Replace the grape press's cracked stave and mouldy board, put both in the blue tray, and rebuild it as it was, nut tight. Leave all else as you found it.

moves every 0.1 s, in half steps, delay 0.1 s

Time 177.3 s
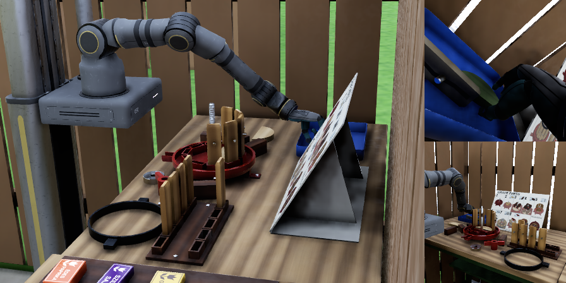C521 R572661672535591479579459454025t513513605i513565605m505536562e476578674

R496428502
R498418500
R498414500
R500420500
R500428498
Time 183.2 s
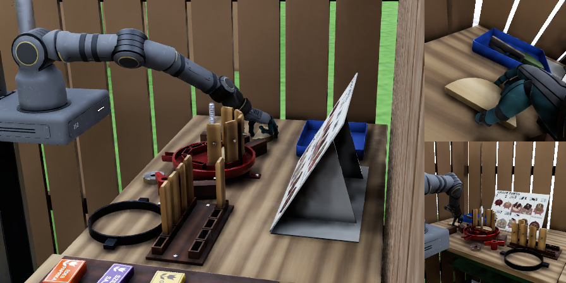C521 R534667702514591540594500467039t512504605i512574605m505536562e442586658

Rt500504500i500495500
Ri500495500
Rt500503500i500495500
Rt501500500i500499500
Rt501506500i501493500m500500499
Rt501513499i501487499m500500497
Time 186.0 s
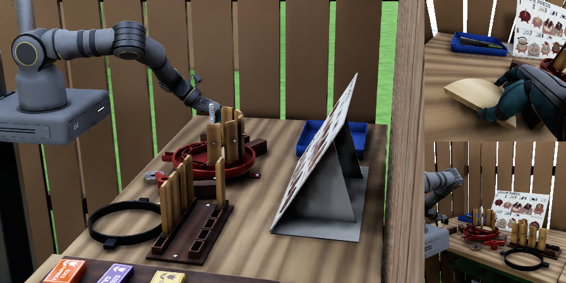C521 R501660714548584526558492419032t513508605i513568605m505538553e442582660

R449508518499546510500
R457508511501544512500
R464510505503544512500
R472510500503544512500
R480510495503544510500e498532530
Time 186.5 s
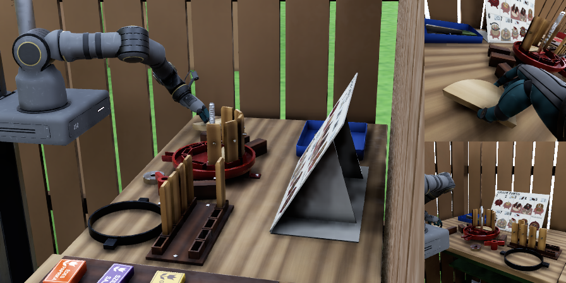C521 R490661717548587510528496404032t513508605i513568605m505538553e442587670

R485510493503544510500
R491510491505544508500
R493510492504544506500
R495508492502544504500e495508538
R498506494502542504500e493496541
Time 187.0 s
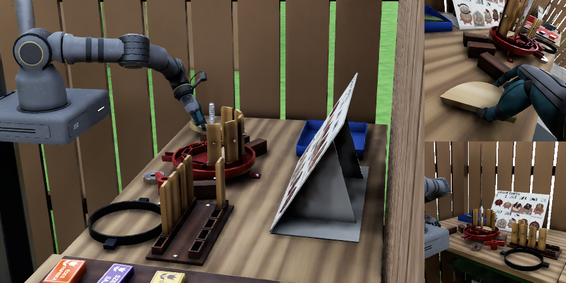C521 R488663715543590497494500400031t513509605i513567605m505538553e441593676

R500508498502538502500
R502514498502526500500
R500522500
R502518498
hold
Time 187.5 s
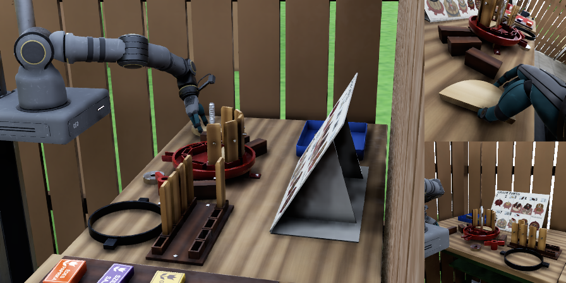C521 R487665714541591489473500404031t513509605i513567605m505538553e440594682

R500506500
Rt500517498
hold
hold
hold
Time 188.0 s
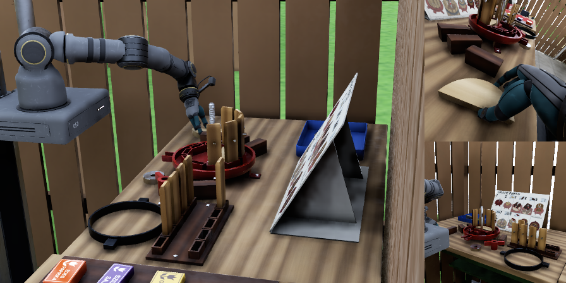C521 R488666714541591489473500404031t512509605i513567605m505538553e440594682

Rt500509499i501492499
Rt501500500i500499500
Rt500499500i500501500
Rt500498500i500501500
Rt500498500i500502500
Rt500498500i500503500
Rt500497500i500504500
Rt500498500m500499504
Rt500499500i500502500m500500505
Rm500500506
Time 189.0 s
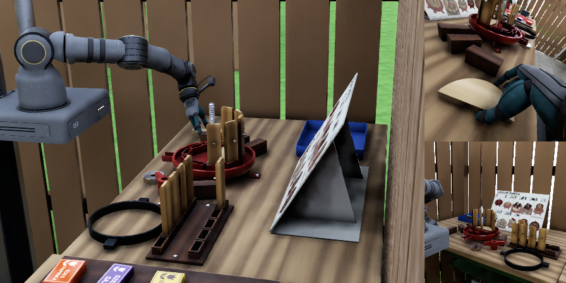C521 R488666714541591489473500404038t512504605i513573605m505537555e440594682

Rm500500505
Rt500501500m500500504
Rm500500503
hold
hold
R500478498500498500500e504474494
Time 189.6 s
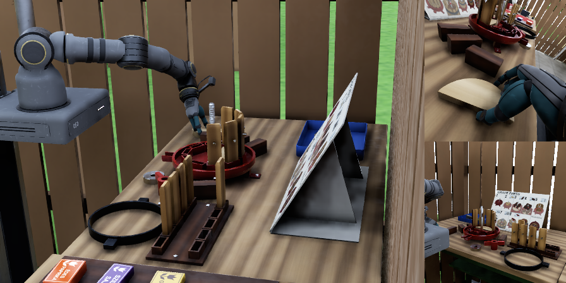C521 R488666714541591489473500404038t512504604i513574605m505537562e440594682

R500456498500492502500e507452487
R500450498498478502500e509438479
R500464496498466504500
R502478496498458504500
R502486496498454504500
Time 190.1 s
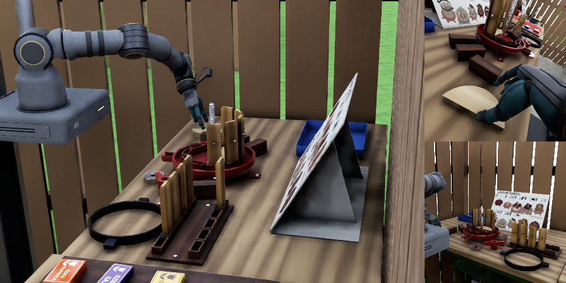C521 R488658714541591496490499400038t512504604i513574605m505537562e441584677

R502492496498454504500
R502496496498454504500
R504498496498454504500
R506498498500454502500
R506500498500454502500
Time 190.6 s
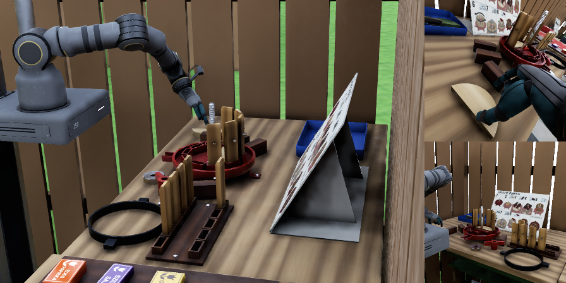C521 R488657714537592508526498403038t512504604i513574605m505537562e442577669

R506500496498454502500
R506500496498454502500
R506502496498454502500
R508502497498454504500e493482458
R510502497498454504500
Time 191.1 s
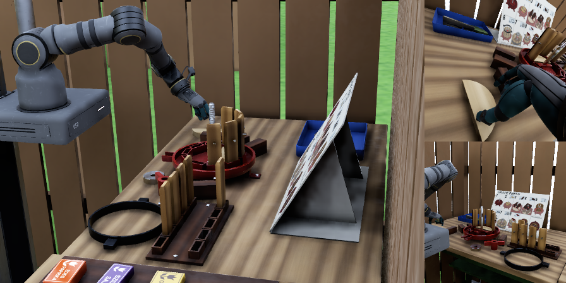C521 R489656714531593519558498419038t512504604i513574605m505537562e441571662

R510504497500452502500
R510504495500452502500
R510504495500454502500
R512504495498454502500
R514502497498454502500
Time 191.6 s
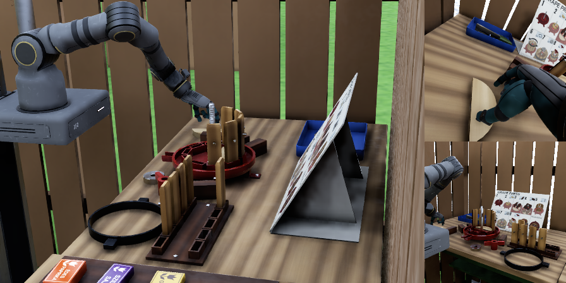C521 R491657713520594528583499444038t512504604i513574605m505537562e438567654

R514502497498454502500
R514502497498454502500e490492469
R512504497498454502500
R512502497498454502500
R512502497498454502500
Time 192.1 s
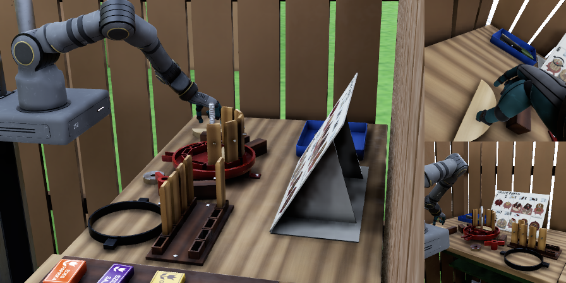C521 R494657713508595531597500477038t512504604i513574605m505537562e436565648

R510502499498454502500
R510504497498454500500
R506504500496454500500
R506502498496454500500
R504502500496454500500
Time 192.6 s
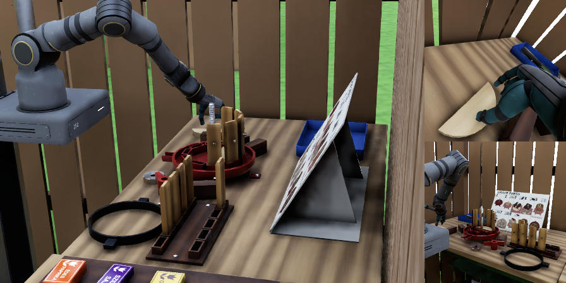C521 R495658713496596529599500513038t512504604i513574605m505537562e435562648

R504504500498452500500
R504506500498454498500
R504504500498454498500
R504504500498454498500
R502502502498454498500
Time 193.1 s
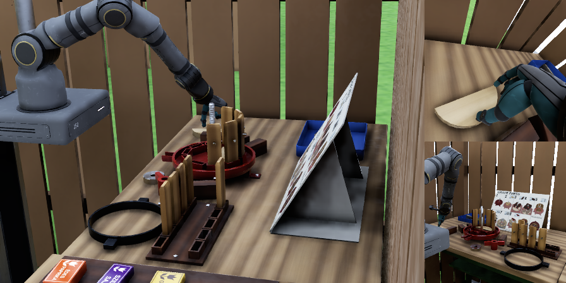C521 R496658713487596524588500547038t512504604i513574605m505537562e435558656

R502504502498454498500
R502506500496454498500e508510533
R502506500496454498500
R500506500498454498500
R500506500498454498500
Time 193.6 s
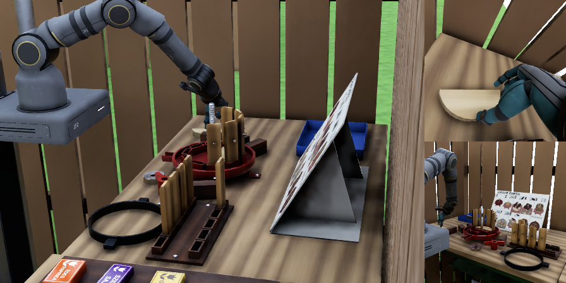C521 R496659713482597516566500575038t512504604i513574605m505537562e437560662

R500506500498454498500
R502506502498454498500
R500506500500454498500
R500506500500454496500
R500506500500454496500
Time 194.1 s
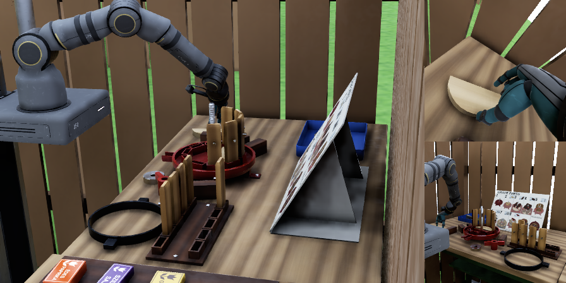C521 R496660713479597508536500593038t512504604i513574605m505537562e440568665

R500506502500460498500
R500506500500466498500
hold
R500504500498490498500
R500502500
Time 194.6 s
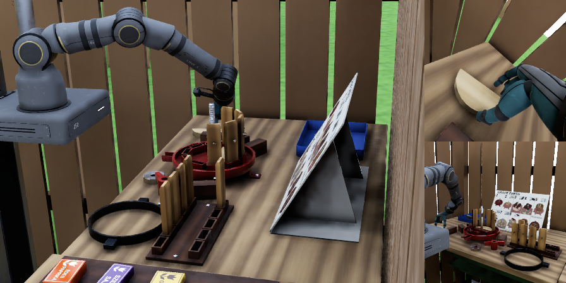C521 R496660713480598503514500599038t512504604i513574605m505537562e441574667

R500502500500500500500
hold
R500504498t500498500i500503500
R500522500t500496500i500505500
R500540502500498500500
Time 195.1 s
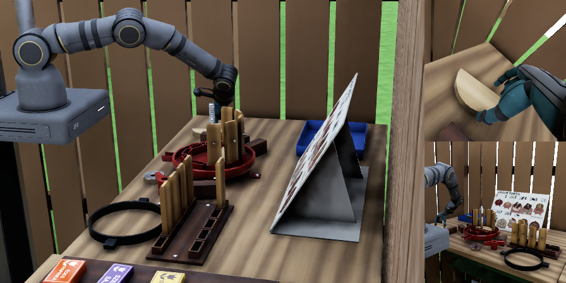C521 R496661713480598503514500599041t512503605i513576605m505537562e441575667

R500538502
R500522500
hold
hold
hold
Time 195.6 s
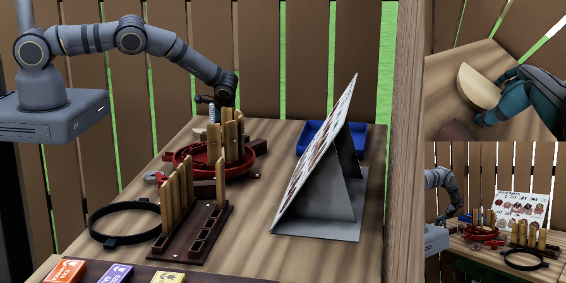C521 R496666713480598503513500599045t512500604i513578605m505537562e442579668

R500502500t500503500i500496500
Rt500505500i500494500
Ri500494500
Rt500504500i500494500
Rt500504500i500494500
Ri500495500
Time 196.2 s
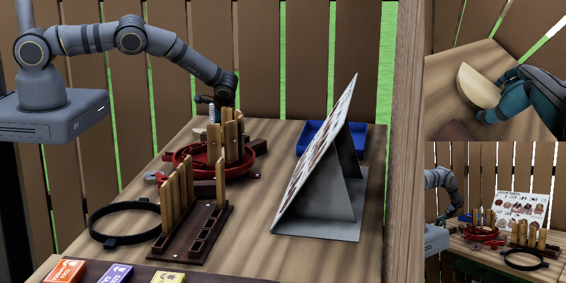C521 R496666713480598503513500599035t512506604i513570605m505537562e442579668

Rt500504500i500495500
Rt500502500i500497500
Rt501508500i501491500m500500499
Rt501515499i501485498m500500497
Rt501516499i501484498
Rt501518498i501483497m500500497
Rt501518498m500500497
hold
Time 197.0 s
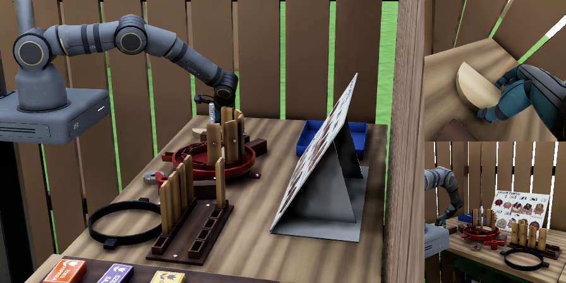C521 R496666713480598503513500599031t513508605i512566605m505537557e442579668

Rm500500497
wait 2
Rm500500498
R500498500500502500500
R500482500500510500500
R498462498498518500500
R493442488496530502500
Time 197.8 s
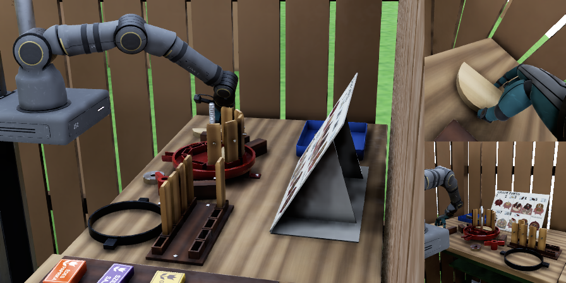C521 R496664713480598503516500599031t513508605i512566605m505537554e441575667

R486432477496538502500
R479430461494542502500
R474432448494544502500e454396475
R471438434494544504500e446402476
R466444422496544504500
